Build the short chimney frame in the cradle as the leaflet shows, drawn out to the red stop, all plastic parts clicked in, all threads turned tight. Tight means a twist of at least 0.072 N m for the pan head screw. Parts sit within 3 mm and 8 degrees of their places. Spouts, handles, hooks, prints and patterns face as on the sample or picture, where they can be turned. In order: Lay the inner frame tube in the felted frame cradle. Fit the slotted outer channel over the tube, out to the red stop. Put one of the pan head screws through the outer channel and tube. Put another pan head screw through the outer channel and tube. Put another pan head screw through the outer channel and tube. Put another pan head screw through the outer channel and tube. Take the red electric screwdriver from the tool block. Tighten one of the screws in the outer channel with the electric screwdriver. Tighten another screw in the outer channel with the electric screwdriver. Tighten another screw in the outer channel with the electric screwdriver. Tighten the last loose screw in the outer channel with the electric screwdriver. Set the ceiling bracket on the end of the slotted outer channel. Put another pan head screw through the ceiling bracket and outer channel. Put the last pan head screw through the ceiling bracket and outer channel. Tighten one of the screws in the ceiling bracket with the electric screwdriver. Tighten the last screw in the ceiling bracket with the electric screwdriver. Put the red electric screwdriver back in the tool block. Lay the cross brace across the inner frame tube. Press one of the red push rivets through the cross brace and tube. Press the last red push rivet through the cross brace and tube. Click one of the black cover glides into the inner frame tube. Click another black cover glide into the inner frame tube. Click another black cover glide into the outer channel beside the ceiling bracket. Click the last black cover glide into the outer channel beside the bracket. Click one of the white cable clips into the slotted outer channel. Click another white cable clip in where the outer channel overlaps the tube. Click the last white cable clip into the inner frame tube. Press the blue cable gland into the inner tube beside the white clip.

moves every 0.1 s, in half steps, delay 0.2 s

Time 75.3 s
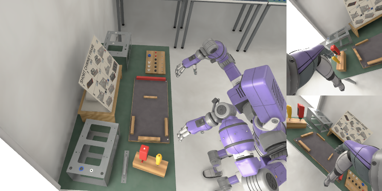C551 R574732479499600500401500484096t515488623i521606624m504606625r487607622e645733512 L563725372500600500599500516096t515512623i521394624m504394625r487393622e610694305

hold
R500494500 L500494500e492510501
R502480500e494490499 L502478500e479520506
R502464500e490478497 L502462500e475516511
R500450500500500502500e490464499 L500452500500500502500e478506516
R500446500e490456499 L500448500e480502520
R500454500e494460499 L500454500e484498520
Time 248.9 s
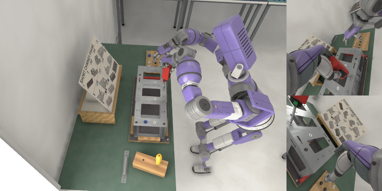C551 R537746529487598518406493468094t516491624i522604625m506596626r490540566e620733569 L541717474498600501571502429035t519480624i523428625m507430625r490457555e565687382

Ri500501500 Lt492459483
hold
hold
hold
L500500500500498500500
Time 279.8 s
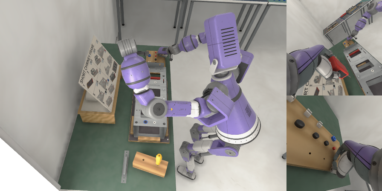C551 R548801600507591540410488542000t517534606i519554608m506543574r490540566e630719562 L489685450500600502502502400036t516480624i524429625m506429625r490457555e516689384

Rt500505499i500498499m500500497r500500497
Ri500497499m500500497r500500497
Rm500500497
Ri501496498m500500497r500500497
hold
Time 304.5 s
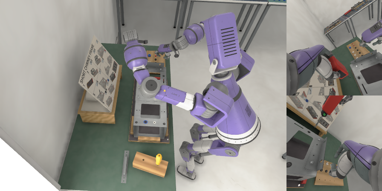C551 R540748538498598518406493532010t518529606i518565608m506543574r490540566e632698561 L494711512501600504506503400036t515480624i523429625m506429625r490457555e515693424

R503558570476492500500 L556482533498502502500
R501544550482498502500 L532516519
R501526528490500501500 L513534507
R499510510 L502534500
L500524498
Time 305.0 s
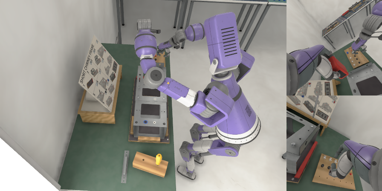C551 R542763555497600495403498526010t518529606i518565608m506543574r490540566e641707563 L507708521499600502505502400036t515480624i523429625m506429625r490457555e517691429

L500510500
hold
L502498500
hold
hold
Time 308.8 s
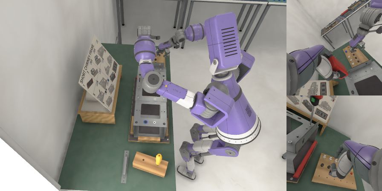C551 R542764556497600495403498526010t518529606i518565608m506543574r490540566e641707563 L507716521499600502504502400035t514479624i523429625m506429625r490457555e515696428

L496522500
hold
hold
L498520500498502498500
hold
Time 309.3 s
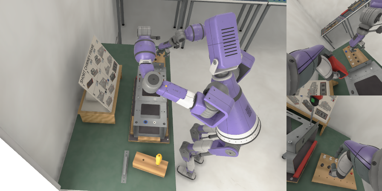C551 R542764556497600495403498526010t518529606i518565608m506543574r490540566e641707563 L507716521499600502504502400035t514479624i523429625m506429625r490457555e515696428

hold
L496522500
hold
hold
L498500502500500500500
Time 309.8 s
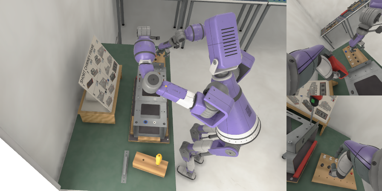C551 R542764556497600495403498526010t518529606i518565608m506543574r490540566e641707563 L507717521500600502504502400036t517479624i523428625m505429625r490457555e515696428

Li499523493m500517494
hold
Lt493459483m501514495
hold
hold
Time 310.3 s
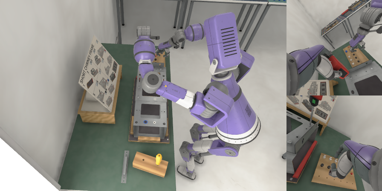C551 R542764556497600495403498526010t518529606i518565608m506543574r490540566e641707563 L507716521500600502505502400035t521479624i522428625m506431625r490457555e515696428

Lt495459484i499522494m499516494
hold
hold
L500500500500498500500
L500500500500492500500
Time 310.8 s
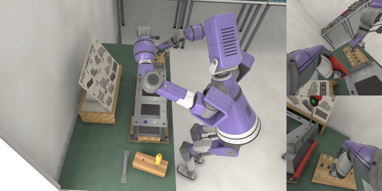C551 R542764556497600495403498526010t518529606i518565608m506543574r490540566e641707563 L507716521500600502504502400036t518479624i523427625m505430625r490457555e515696428

L500500500500488500500t497459484m500518493
L500498500500486500500
L498498500500484500500
L498496498500484500500
L500492498500484500500
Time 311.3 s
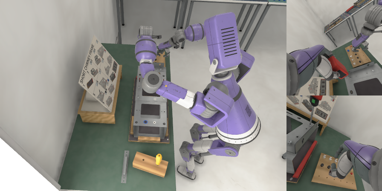C551 R542764556497600495403498526010t518529606i518565608m506543574r490540566e641707563 L507716522499600502517502402036t513479624i524428625m506428625r490457555e515695427

L500488500500484500500
L504474500500490500500
L508466499500496500500t507460484i498519494m500521492
L530474497
L558490494500498500500t511460484e503482488
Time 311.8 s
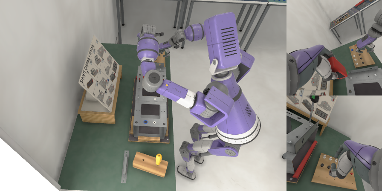C551 R542764556497600495403498526010t518529606i518565608m506543574r490540566e641707563 L507712521499600502528502404035t507478623i524430625m507427626r490457555e516692428

L582500492500496500500
L591502489t512460484
L590502491
L584500495
L564504498
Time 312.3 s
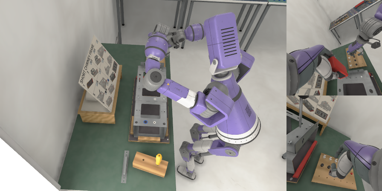C551 R542764556497600495403498526010t518529606i518565608m506543574r490540566e641707563 L528711519499600502530503405035t512479624i525429625m508428625r490457555e517688426

L544508498498502500500
L522506500t508459484i496521494
hold
L500500500500500498500
hold
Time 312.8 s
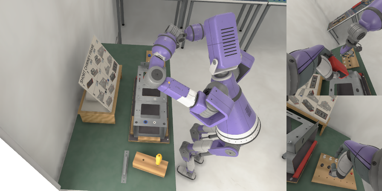C551 R542764556497600495403498526010t518529606i518565608m506543574r490540566e641707563 L539713519499600501529502404036t515479624i524428625m508428625r490457555e518687428

hold
hold
hold
L496500502
L492502505500500502500
L494506505e500498498
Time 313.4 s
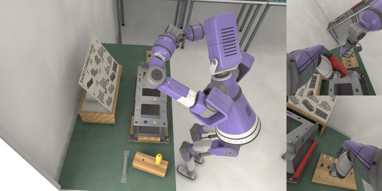C551 R542764556497600495403498526010t518529606i518565608m506543574r490540566e641707563 L538713519499600501529502404036t516479624i524428625m507429625r490457555e518687428

L498506502e500498496
hold
hold
hold
L500498500
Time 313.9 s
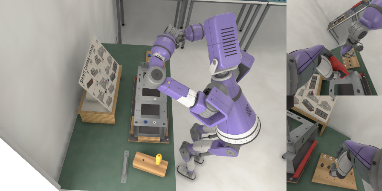C551 R542764556497600495403498526010t518529606i518565608m506543574r490540566e641707563 L537715520499600502529502404036t516479624i524428625m507429625r490457555e518687428

hold
L500504500
L500510500
L500512500
L500516500500500500500
L500516500
L498518500
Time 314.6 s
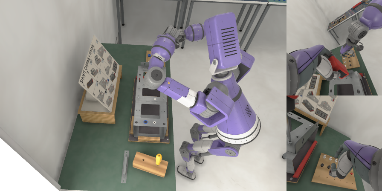C551 R542764556497600495403498526010t518529606i518565608m506543574r490540566e641707563 L538716520498600503529503404036t516479624i524428625m507429625r490457555e518688428

hold
L498518500498502500500
hold
hold
hold
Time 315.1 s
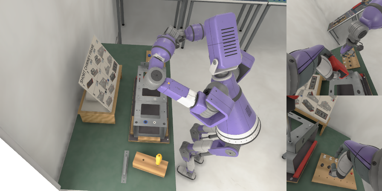C551 R542764556497600495403498526010t518529606i518565608m506543574r490540566e641707563 L538716520498600503529503404036t516479624i524428625m507429625r490457555e517688427

L500520502
hold
L498518500
hold
L498518500
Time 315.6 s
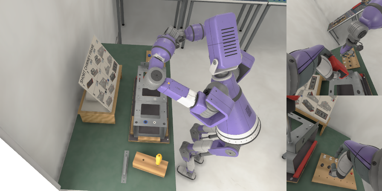C551 R542764556497600495403498526010t518529606i518565608m506543574r490540566e641707563 L538716520498600503529503404036t516479624i524428625m507429625r490457555e517688427

hold
hold
L498518500
hold
L500518502
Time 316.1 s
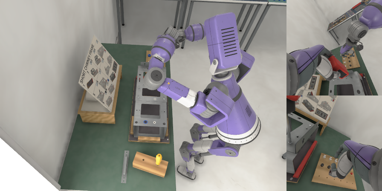C551 R542764556497600495403498526010t518529606i518565608m506543574r490540566e641707563 L538716520498600503529503404036t517479624i524428625m507429625r490457555e517688427

L500520502
hold
L498518500
L498518500498502500500
L498518500
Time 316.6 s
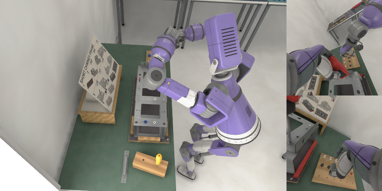C551 R542764556497600495403498526010t518529606i518565608m506543574r490540566e641707563 L538716520498600503529503404036t517479624i524428625m507429625r490457555e517689427

hold
L498520500
hold
Lt501459484m498519493
L500518502
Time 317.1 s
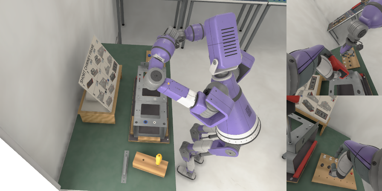C551 R542764556497600495403498526010t518529606i518565608m506543574r490540566e641707563 L537717520498600503528504404035t521479624i523428625m507430625r490457555e517689427

L498500502500500500500t496459484m499516494
hold
Lt492458483i500522493m501513494
Lt490458483
hold
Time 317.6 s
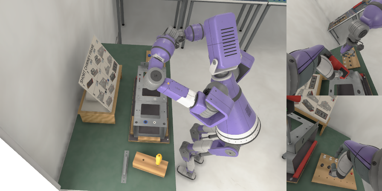C551 R542764556497600495403498526010t518529606i518565608m506543574r490540566e641707563 L537716520498600503530503405035t524480624i522428625m505432625r490457555e517689427

hold
Lt495459484i499521494m499517493
hold
hold
R509474507500496500500 L500500500500496500500
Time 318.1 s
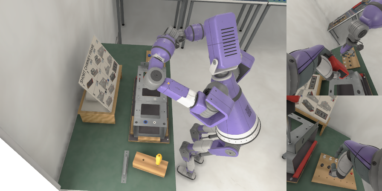C551 R542764556497600495403498526010t518529606i518565608m506543574r490540566e641707563 L537716520498600503529503404036t516479624i524428625m506429625r490457555e517689427

R520446514502492500500 L502500498500492500500
R539430526502484500500 L502500500500488500500
R554428535502474498500 L500498500500486500500
R560424540504470498500 L500498500500484502500m500520492
R565424542504470498500 L500498500500484502500
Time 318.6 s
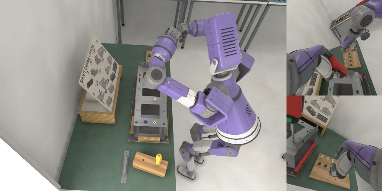C551 R550750561498600496401499514010t518529606i518565608m506543574r490540566e649705562 L537716520498600502538503408036t513479624i525428625m506428625r490457555e518687428

R564428540502470500500 L500496500500484500500t504460485
R562428540502470500500 L500496500500484500500
R562430540504470498500e518486494 L500492500500484500500
R558434538504472498500e512484495 L500488500500482500500t508460484i497519494m498522491
R543450528502480498500e502490498 L500482500500486500500
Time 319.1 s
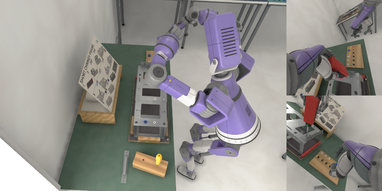C551 R568730572499600499401499485011t518529606i518565608m506543574r490540566e659703560 L537716520498600502553503415035t509479624i525430625m507428625r490457555e520684430

R530466519502486498500e500490498 L500472498500492500500
R515484511 L495460486500498500500t509459484
L489456473500504500500
R500500498500500500500 L475468452500506500500e489490455
L466482439498506500500e481500436
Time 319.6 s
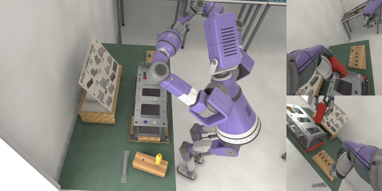C551 R575722577500600500403500474011t518529606i518565608m506543574r490540566e660701560 L536708517497600502558503418035t512479624i525429625m506428625r490457555e521680429

L466490445t509459484i496520494m499521492
L476496464500502500500
L488500485
hold
Li498521493m500518492
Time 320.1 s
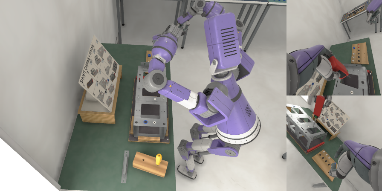C551 R575722577500600500403500474011t518529606i518565608m506543574r490540566e660701560 L529706505497600502555503417036t516480624i523429625m505430625r490457555e517682417

hold
B500500501
B499503507
Lt503458483m500518493 B497509520
B495516534
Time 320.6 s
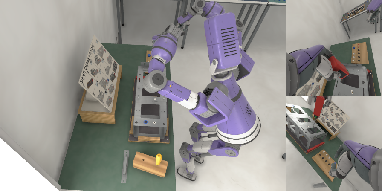C551 R574722576500600500404500474011t518529606i518565608m506543574r490540566e659701559 L529706505497600502556503417036t517480624i523429625m506430625r490457555e517682416

L497496492 B493522547
B491526557
B490529565
B489531571
B488532572
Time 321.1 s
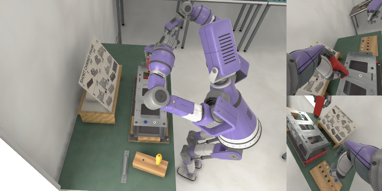C551 R545722551500600500410500456011t518529606i518565608m506543574r490540566e632701550 L514706472497600501570503429036t516480624i523429625m506430625r490457555e520682383

B488532571
B489530567
B490527562
B492523552
Lt502458484 B494518541
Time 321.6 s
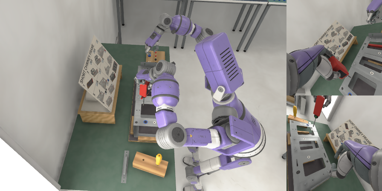C551 R515721507500600500425500434011t518529606i518565608m506543574r490540566e599701530 L506706423497600501586503449036t516480624i523429625m506430625r490457555e534682338

B496512527
B498505512
hold
hold
hold
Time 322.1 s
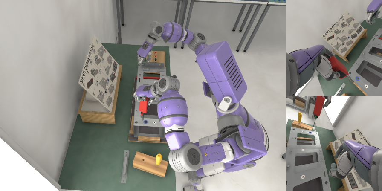C551 R508722491500600500431500428011t518529606i518565608m506543574r490540566e589701521 L506706406497600501590503457036t514480624i523429625m506429625r490457555e542682325

hold
R500500498
hold
hold
Lt505458484
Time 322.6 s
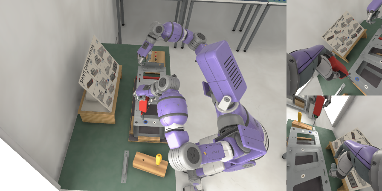C551 R508722491500600500431500428011t518529606i518565608m506543574r490540566e590701521 L506706407497600500590503457036t514480624i523429625m506429625r490457555e542682325

hold
hold
L498510484
L496526462
L496540438500502500500
L494548424
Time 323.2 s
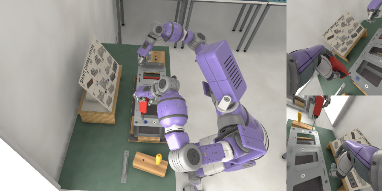C551 R508722492500600500431500428011t518529606i518565608m506543574r490540566e589701521 L505709403497600500590503457036t515480624i523429625m506429625r490457555e542684321

L496556418500496498500
L499558416500492498500e537540426
L503554415500490498500e545532429
L505550411500488498500
L506548417500490500500
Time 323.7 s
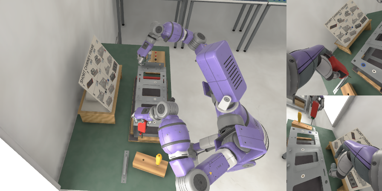C551 R508722491500600500431500428011t518529606i518565608m506543574r490540566e589701521 L505725378498600501593502462036t515480624i523429625m506429625r490457555e551696301

L506548421498492500500
L504544441
L502538464500498498500
L501522486
L502508496
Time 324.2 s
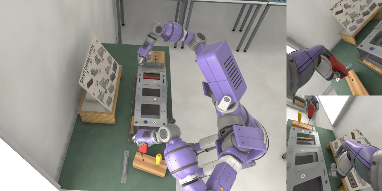C551 R508722491500600500431500428011t518529606i518565608m506543574r490540566e589701521 L506737362498600500594502467036t515480624i523429625m506429625r490457555e563705288

hold
hold
hold
L504506502
L508514503
L506518501
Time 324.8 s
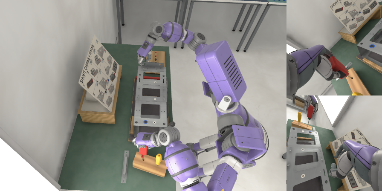C551 R508722491500600500431500428011t518529606i518565608m506543574r490540566e589701521 L506738362498600500594502467036t515480624i523429625m506429625r490457555e564706287

L502516502t506458484
L500520500
L500524500
L500530500e502504500
L500538500
